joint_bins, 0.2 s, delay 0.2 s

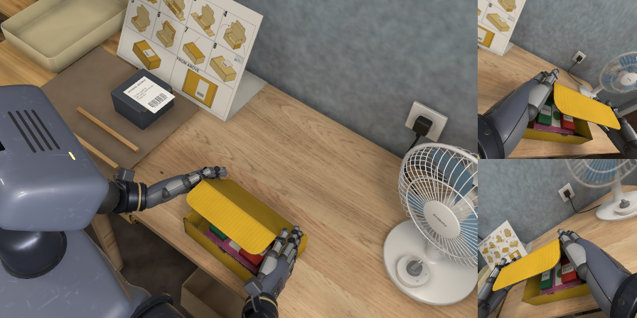R joints -10 53 -40 136 -23 -30 139, 384 -85 131, 30 89 -34, 94 -34 -7, 29, tips 54 104 74, 27 144 96, 4 153 102, -17 142 100, -40 122 86. L joints 8 52 -55 133 -18 -31 136, 392 36 133, 19 -92 -35, -97 -22 6, 30, tips 59 -103 74, 27 -143 96, 4 -153 102, -17 -145 97, -39 -122 86. Torso joints 681. Base. Camera -30 -393 1116, 46 38 -80, 64 -77 1

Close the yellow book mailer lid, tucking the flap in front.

147 138 112 133 149 114 101 83 128 128 128 128 128 128 128 128 128 128 128 128 128 128 128 150 134 111 133 152 112 99 78 127 128 128 128 128 128 128 128 128 128 128 128 128 128 128 128 128 128 128
